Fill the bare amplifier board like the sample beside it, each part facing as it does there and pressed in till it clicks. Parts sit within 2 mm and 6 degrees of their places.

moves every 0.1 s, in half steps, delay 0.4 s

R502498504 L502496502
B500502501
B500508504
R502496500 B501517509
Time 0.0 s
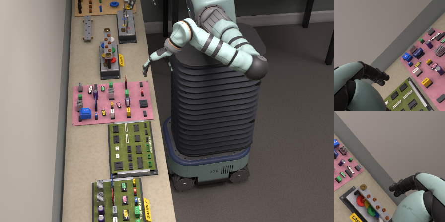C542 R477758703500600500402500481080t513490603i518589604m503590605e471705776 L494777614500600500598500519081t513510603i518411604m503410605e583763602

B501525513
B501533517
B501540521
B501547524
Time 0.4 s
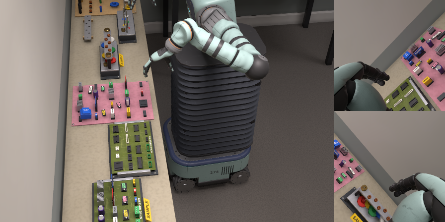C542 R477758701500600500402500480080t513490603i518589604m503590605e471705774 L496777612500600500598500519081t513510603i518411604m503410605e584763600

B501553527
B501558530
B501562533
B501565534
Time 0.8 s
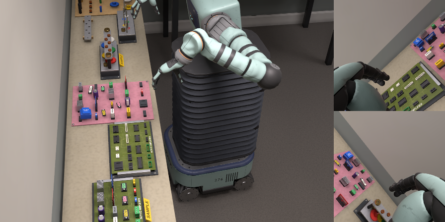C542 R482758680500600500403500475080t513490603i518589604m503590605e471705756 L505777592500600500597500525081t513510603i518411604m503410605e593763588

B502568535
B501569536
B501569536
B501569536
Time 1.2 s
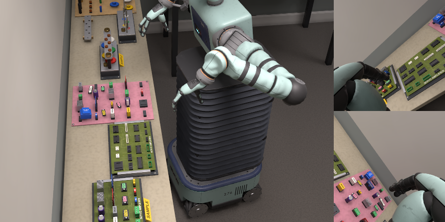C542 R492758648500600500406500466080t513490603i518589604m503590605e474705723 L524777562500600500594500534081t513510603i518411604m503410605e611763567

B501568535
B501564534
B501560532
B501556529
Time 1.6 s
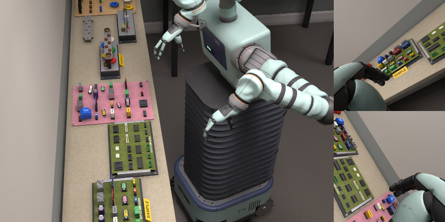C542 R506758615500600500410500457080t513490603i518589604m503590605e481705685 L545777533500600500590500543081t513510603i518411604m503410605e634763545

B501551526
B501545523
B501538520
B501530516
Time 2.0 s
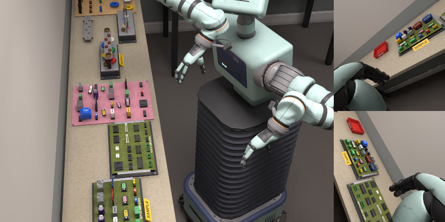C542 R526758579500600500415500447080t513490603i518589604m503590605e492705649 L575777502500600500585500553081t513510603i518411604m503410605e659762525

B501522512
L497494508 B501514507
hold
hold
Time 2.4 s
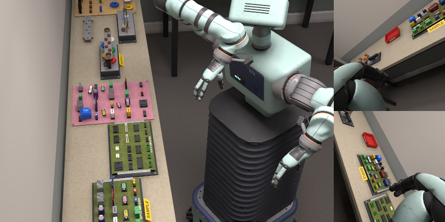C542 R540758559500600500419500441080t513490603i518589604m503590605e502705625 L594777485500600501581500559081t513510603i518411604m503410605e678762513

hold
hold
hold
hold
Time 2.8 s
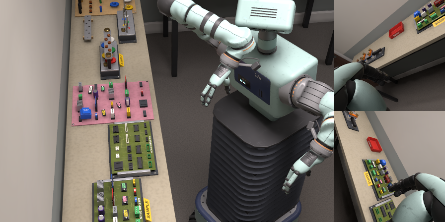C542 R544758553500600500420500440080t513490603i518589604m503590605e505705617 L599777481500600500580500560081t513510603i518411604m503410605e684762510

hold
hold
hold
hold
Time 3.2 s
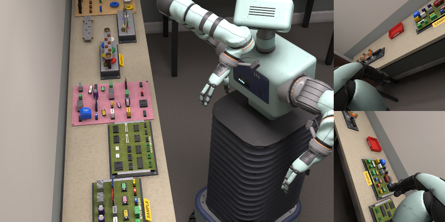C542 R544758554500600500420500440080t513490603i518589604m503590605e506705617 L599777482500600500580500560081t513510603i518411604m503410605e684763510

Ri498500500m500490501
Ri497500500m500463490
Ri496500500m501451469
Ri497500500m502463462
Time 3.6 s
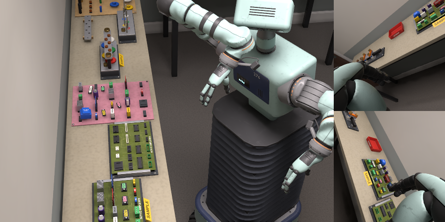C542 R544758554500600500420500440080t513490603i518589604m503590605e506705617 L599777482500600500580500560081t513510603i518411604m503410605e684762510

Rm501483471
Ri499500500
Rm500498494
Rm500499495
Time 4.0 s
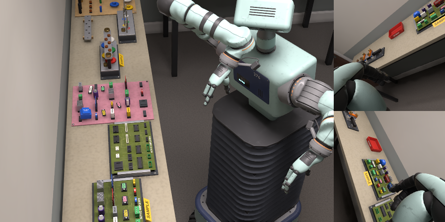C542 R544758554500600500420500440065t513490603i514589604m504545586e506705617 L599777482500600500580500560081t513510603i518411604m503410605e684762510

Le498510496
Le485530485
Re498502498 Le481544481
Le477550480
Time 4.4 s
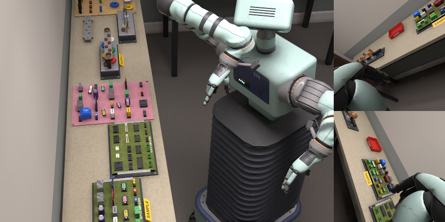C542 R544758554500600500420500440061t513489603i513589604m505537565e506705617 L599777482500600500580500560081t513510603i518411604m503410605e684762510

Le470548478
Le471546480
R498498506500502500500t500503501i500498501 L496496502t500498501i500502501m500503500e466542478
R481508521500510500500t500508501i500492501 L474498500500506500500t500492501i500508501m500508500e462518473
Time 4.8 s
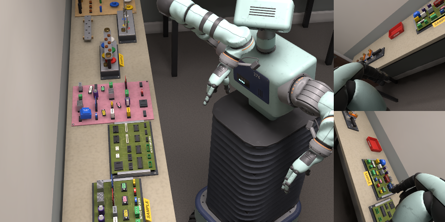C542 R544758554500600500420500440060t513489603i513589604m505536562e506706617 L599777482500600500580500560081t513510603i518411604m503410605e681768508

R461522541500520500500t500511501i500489501 L448500500500512500500t500489501i500511501m500512500
R444530556500530500500t500512500i500489500 L428500499500516500500t500488500i500512500m500512500
R433536567500536500500t500511500i500488500 L420502498498518500500t500488500i500511500m500512500
R429540569500538500500t500512500i500488500 L417502496498518500500t500488500i500511500m500512500e453472463
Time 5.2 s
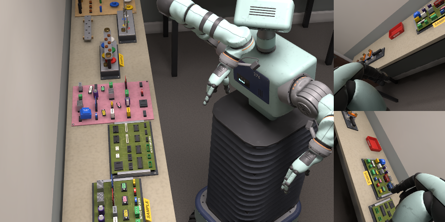C542 R544758554500600500420500440060t513490603i513589604m505536562e505705617 L598777482500600500580500560081t513510603i518411604m503411605e675778503

R431540569500538500500t500507500i500492500 L417502496500518502500t500486500i500512500m500512500e449470465
R431538569502538502500t501522497i501479497m501500498 L417502496500518502500t500487500i500511500m500512500e448470468
R431538571502538502500t500502500i500499500m501500500 L419502496498518502500t500489500i500512500m500512500e440478468
R431540571500540500500t501511498i501490498 L417502496498518504500t500490500i500513500m500512500e432494469
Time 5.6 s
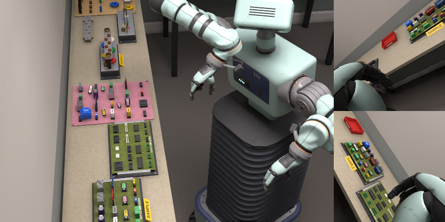C542 R530766567500600500408500461036t513505605i513572605m505536562e499707625 L582778480501600500587499549054t513494604i518428606m504427605e666773495

R429540571500540500500t499493501i499508501 L416502496500518504500t500491500i500506500m500505500e420514470
R429538571502538500500 L415502494500520502500t500496500i500505500m500505500e410526472
R429540571502538500500t499493501 L416502496500520502500t500496500e406530479
R429540569502540502500 L417502496498518502500t501491497i500509497m500505498e407530487
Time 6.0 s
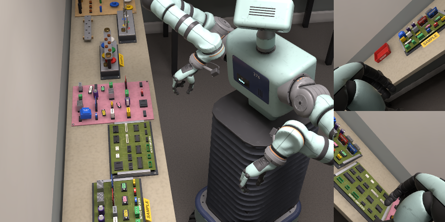C542 R515775582500600500401500489017t513518604i513560605m506536561e491712637 L564780479501600500593499537025t513480605i518442606m504442605e654766488

R431538569500538502500 L418502498498518502500t500498500i500501500m500501500e405528493
R431540571500538502500 L416502498500518502500i500499500
R429540571500538502500 L416504496500518502500
R429538569500538500500 L416504496498518502500
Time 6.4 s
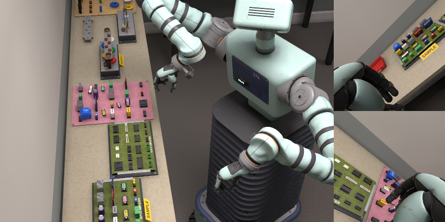C542 R499785597501600500402501519024t513513605i513565605m506536562e485719651 L545781477501600501597499524012t513473605i518449606m504448605e635769482

R429540569500538500500 L417504496498518502500
R429540569502538502500 L417502496498520502500
R431538569502540502500 L419504496498518502500
R431538567500540502500 L423504495500516502500
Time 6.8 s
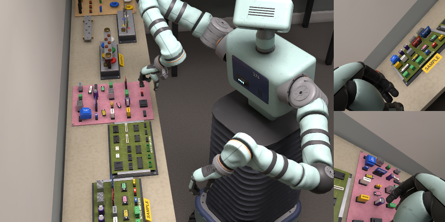C542 R485793610500600500410500543025t512513605i513565605m506536562e484726667 L529782476501600501599499512010t513472605i518450605m504449605e615773482

R429540567500538502500 L429504495500516502500
R429538567500538502500 L442502496498514502500
R429538569500538502500 L458502497498510502500
R429538569500538502500 L480500499
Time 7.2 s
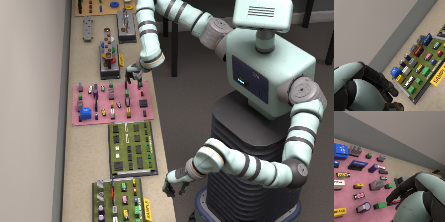C542 R468803627501600500429501570025t512513605i513565605m506536562e485732679 L508783475501600500600499496010t513472605i518449605m504449606e596773486

R431538567500538502500 L496498500
R432540565500536502500
R436542561500534502500
R446542552502530504500
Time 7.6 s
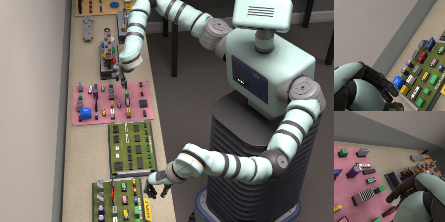C542 R452813642501600500452501588025t512513605i513565605m506536562e486737685 L497784474501600500599499486010t513472605i518449605m504449606e582769492

R457542541502522504500
R472536526500514502500
R485528513498508502500
R494514504
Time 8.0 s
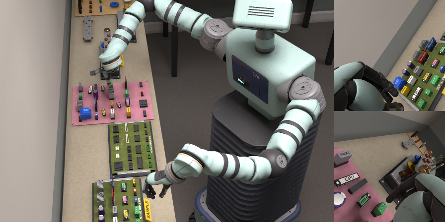C542 R438822656501600500477501597025t512513605i513565605m506536562e485742685 L496784474500600500599500487010t513472605i518449605m504449606e581769492

hold
hold
hold
hold
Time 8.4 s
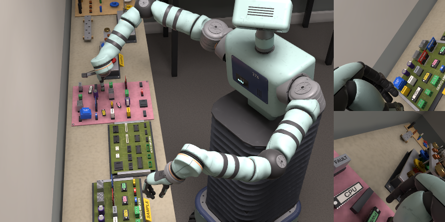C542 R432830661500600500487500599025t512513605i513565605m506536562e482747682 L496784474500600500599500487010t513472605i518449605m504449606e582769492

R504494500 L504496502
R504492500 L506494502
hold
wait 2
R504506496
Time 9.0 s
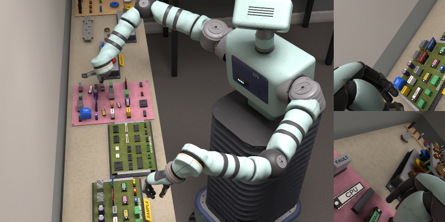C542 R432830661500600500487500599025t512513605i513565605m506536562e482748682 L496784474500600500599500487010t513472605i518449605m504449606e582769492

R506514494502500498500
R506518496
R504516500t500503500i500497500
R502510500t500505500i500496500
R502504500t500503500i500498500
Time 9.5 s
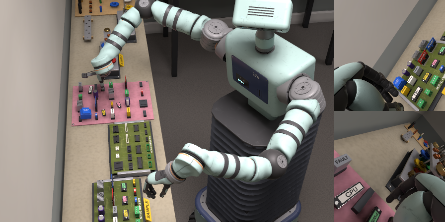C542 R432831661500600500487500599025t512513605i513565605m506536562e482748682 L497784474500600500599500487010t513472605i518449605m504449606e582769492

Rt500505500i500495500
Rt500505500i500495500
Rt500505500i500495500
Rt500502500i500498500
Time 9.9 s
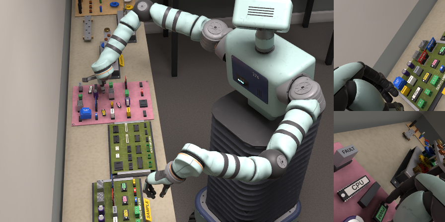C542 R433835660501600500487500599022t513515605i513563605m506536562e481750680 L497784474500600500599500487010t513472605i518449605m504449606e582769492

Rt500508498i501493498m499500499
R502498502t501513497i502487497m500500497
Rt501515496i502485496
R502494500t502516496i502485496m500500497
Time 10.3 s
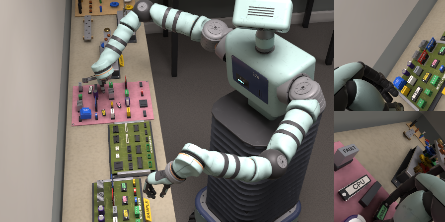C542 R433835660501600500487500599017t513518605i512560606m506536562e481750680 L497784474500600500599500487010t513472605i518449605m504449606e582769492

R502482500m500500497
R504468498500504502500
R513452485500522502500t501515496m500500497
R522442468500542500500
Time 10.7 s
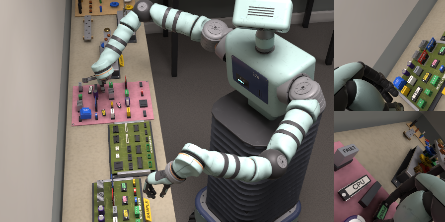C542 R433835660501600500487500599015t513520604i513558605m506536559e481750680 L497784474500600500599500487010t513472605i518449605m504449606e582769492

R529452456500558498500
R533466452500568500500m500500498
R533476450502570500500
R533480450502570498500
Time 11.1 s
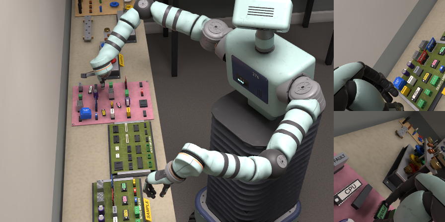C542 R434828658500600500498500600015t513520604i513559605m506536556e481748680 L497784474500600500599500487010t513472605i518449605m504449606e582769492

R535486449500572498500m500501499
R535488451500572500500
R535492451500570500500
R535494451500570500500
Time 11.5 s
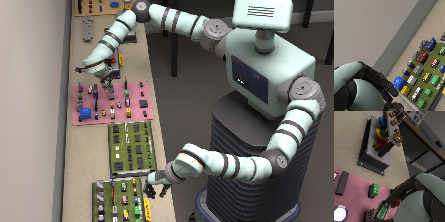C542 R440821647500600501547499588015t513520604i513559605m506536554e479747673 L497784474500600500599500487010t513472605i518449605m504449606e582769492

R535494451498570500500
R535496451498572500500
R535498451500572500500e503520516
R533498452500570500500
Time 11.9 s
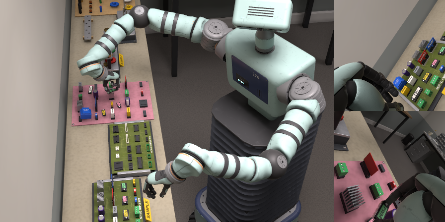C542 R447820636500600501586499551015t513520604i513559605m506537553e477750669 L497784474500600500599500487010t513472605i518449605m504449606e582769492

R533498452498570500500
R535500451498572500500
R535500451498572500500
R535502449498572500500
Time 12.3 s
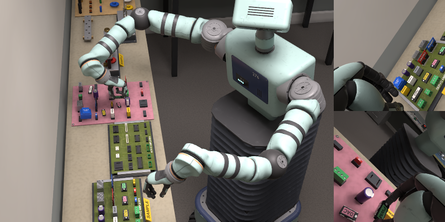C542 R454819625500600501600500499015t513520604i513559605m506537553e478755673 L497784474500600500599500487010t513472605i518449605m504449606e582769492

R533504450498572500500
R533506452498572502500
R535510451498572502500
R533512454498570502500
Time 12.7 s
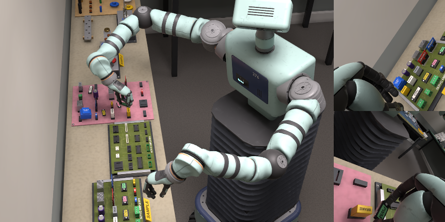C542 R461820614501600501585500448015t513520604i513559605m506537553e480758680 L497784474500600500599500487010t513472605i518449605m504449606e582769492

R529514458496560502500
R526518464496550502500
R518524475498536500500e495506492
R513524485498520500500e493508486
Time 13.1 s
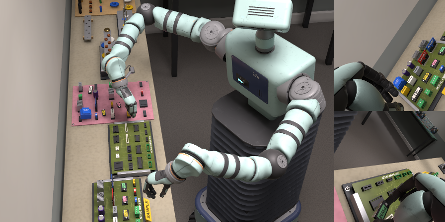C542 R468822603501600501546500411015t513520604i513559605m506537553e483758686 L497784474500600500599500487010t513472605i518449605m504449606e582769492

R508516493498508500500e495506492
hold
hold
R504496500500500502500
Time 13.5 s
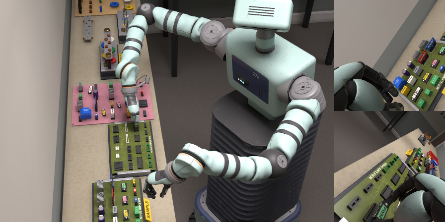C542 R472827596501600500515500401015t513520604i513559605m506537553e483758686 L497784474500600500599500487010t513472605i518449605m504449606e582769492

R502496500
hold
hold
R500502502500502502500
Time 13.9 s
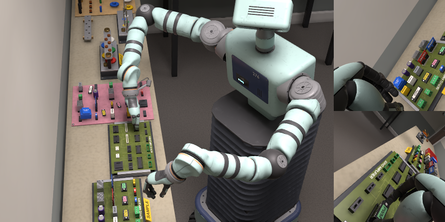C542 R473829596500600499513499401015t513520604i513558605m506537553e483759686 L497784474500600500599500487010t513472605i518449605m504449606e582769492

R498508502498502504500
R500508500
R500506500
R502504502
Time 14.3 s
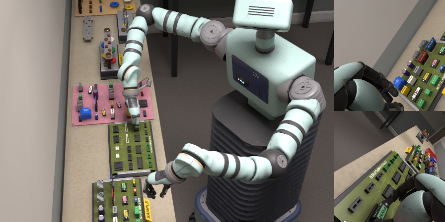C542 R472829596500600499512499401015t513520604i513559605m506537553e483759686 L497784474500600500599500487010t513472605i518449605m504449606e582769492

R502504502
hold
R502498500
hold
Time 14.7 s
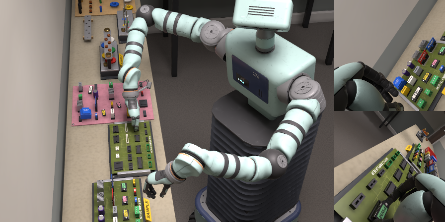C542 R472831596498600498512499401015t513520604i513559605m506537553e483760686 L497784474500600500599500487010t513472605i518449605m504449606e582769492

hold
Rt501508498i501492498
Rt500501500i500499500
Rt500499500i500501500
Rt500499500i500502500
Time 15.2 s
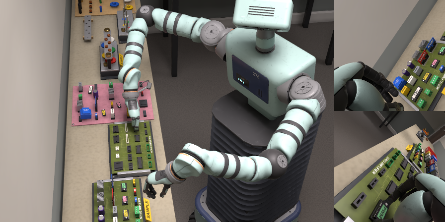C542 R472832596498600498512499401015t513520604i513558605m506537553e483760686 L497784474500600500599500487010t513472605i518449605m504449606e582769492

Rt500498500i500502500
Rt500498500i500502500
Rt500498500i500502500
hold
R502490500t500499500m500500502
R502476500m500500505
R504474500502500500500
R504486500502498498500m500500505
R504494500502498496500m500500505
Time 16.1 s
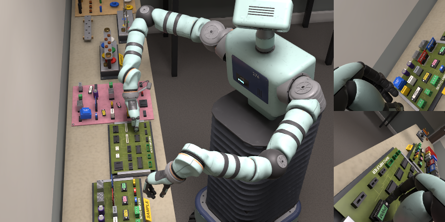C542 R472832596498600498512499401021t513516604i513563605m506537553e483760686 L497784474500600500599500487010t513472605i518449605m504449606e582769492

hold
hold
hold
Rt500506500i500495500
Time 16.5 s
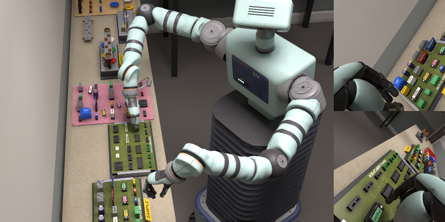C542 R472828596499600499512499401022t513516604i513563605m506537558e483758686 L497784474500600500599500487010t513472605i518449605m504449606e582769492

Rt500511500i500489500
Rt500512500i500488500
Rt500503499i500497499
Rt501507498i501493498m500500499
Rt500503500i500497500m500500501
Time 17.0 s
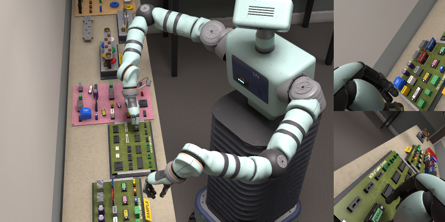C542 R472828596500600500513500401020t513517605i513562605m506537562e483759686 L497784474500600500599500487010t513472605i518449605m504449606e582769492

Rt500501500i500498500m500499500
Rt500504499i501496499m500500499
Rt500499500i500501500m499500500
Rt500502500i500498500
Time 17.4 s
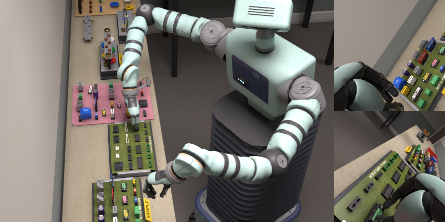C542 R472828596500600500513500401006t513526604i513552604m506537562e483759686 L497784474500600500599500487010t513472605i518449605m504449606e582769492

Rt499498501i499502501m500500501
Rt500501500i499500500
Rt501505499i501496499m500500498
Rt500501500i500500501m500499500
R502500500t500503499i500497499m500500499
R502506500t499497501i499503501m500500501
R502512500
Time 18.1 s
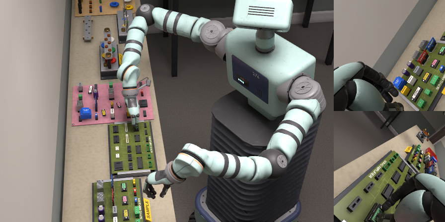C542 R472828596500600500513500401001t513529604i513549605m505537562e483759686 L497784474500600500599500487010t513472605i518449605m504449606e582769492

R502516500t500497501
R502520502
R502524502t500497501i500504501
R502526502i499505501
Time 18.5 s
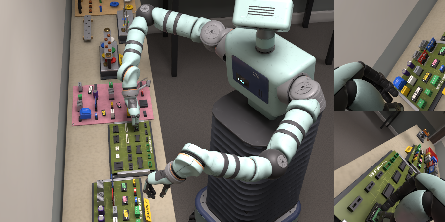C542 R472829596500600500513500401000t513532603i514547605m505537561e482759685 L497784474500600500599500487010t513472605i518449605m504449606e582769492

hold
Ri499506502
Rt500496502i499507502
hold
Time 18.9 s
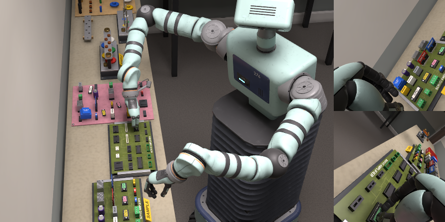C542 R472830596499600499512499401000t513530604i514547604m505537562e482760685 L497783474500600500599500487010t513472605i518449605m504449606e582769492

R502516504t500492502i499511502
R502500502i498512502
R499482508t500486501i498515501
R491464521498498500500t500480500i499520500
R483458543498494500500i500513499
R471468568500490500500t500493499i501505499
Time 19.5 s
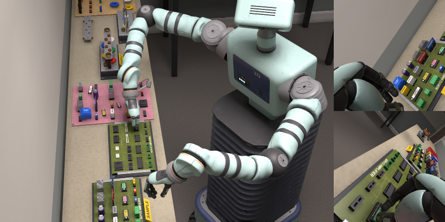C542 R472830596499600500512500401000t513531604i514547605m505537562e482760685 L497784474500600500599500487010t513472605i518449605m504449606e581769492

R460482581500490500500t500499500i501499500
R456492583500488500500t500501500i500497500
R454500583500488500500
R456506581500488500500
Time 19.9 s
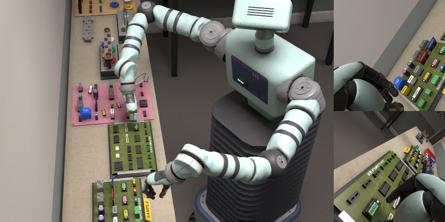C542 R469825600500600499515499401026t513513605i512568605m505537562e485756689 L496784474500600500599500487010t513472605i518449605m504449606e582769492

R463512573502490502500
R472520560502492502500
R481526541500494500500
R489528521500496500500
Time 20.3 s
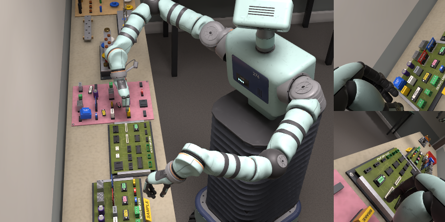C542 R460823619500600499523499403026t513512605i513566605m505537562e491752697 L497784474500600500599500487010t513472605i518449605m504449606e582769492

R497522508
hold
hold
hold
